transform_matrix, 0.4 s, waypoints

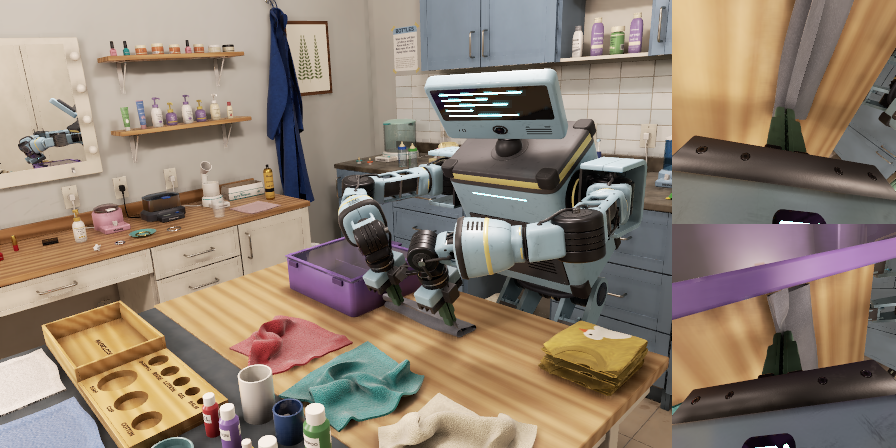R 496 -82 45, -40 0 -92, -92 0 40, 2. L 495 86 45, -39 1 -92, -92 0 39, 2. Base. Camera 1397 818 619, -60 -75 -27, -77 64 -7
right matrix: 0.000 -0.917 -0.399 0.496 -1.000 0.002 -0.004 -0.082 0.005 0.399 -0.917 0.045; gripper: 0.002
left matrix: 0.002 -0.922 -0.386 0.495 -1.000 -0.005 0.005 0.086 -0.006 0.386 -0.922 0.045; gripper: 0.002
base: 0.000 0.000 0.000

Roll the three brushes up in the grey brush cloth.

right matrix: 0.000 -0.908 -0.419 0.498 -1.000 0.003 -0.006 -0.082 0.007 0.419 -0.908 0.039; gripper: 0.001
left matrix: 0.002 -0.917 -0.400 0.497 -1.000 -0.005 0.007 0.086 -0.008 0.400 -0.917 0.040; gripper: 0.000
